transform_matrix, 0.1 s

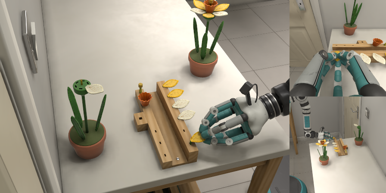R 650 47 67, 94 -1 -34, -28 -59 -76, 4, tips 0 -12 145, 11 -4 145, 8 10 145, -2 4 145, -10 -3 148. Base. Camera 945 543 704, -20 -71 -68, -96 27 0
matrix: 0.193 -0.278 0.941 0.650 -0.810 -0.586 -0.007 0.047 0.554 -0.761 -0.338 0.067; gripper: 0.004; thumb: 0.000 -0.012 0.145; index: 0.011 -0.004 0.145; middle: 0.008 0.010 0.145; ring: -0.002 0.004 0.145; little: -0.010 -0.003 0.148
base: 0.000 0.000 0.000

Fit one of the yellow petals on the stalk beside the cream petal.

matrix: 0.193 -0.278 0.941 0.653 -0.810 -0.586 -0.007 0.046 0.553 -0.761 -0.338 0.083; gripper: 0.000; thumb: 0.000 -0.006 0.142; index: 0.004 -0.001 0.141; middle: 0.002 0.002 0.140; ring: 0.002 -0.003 0.140; little: 0.003 0.001 0.140
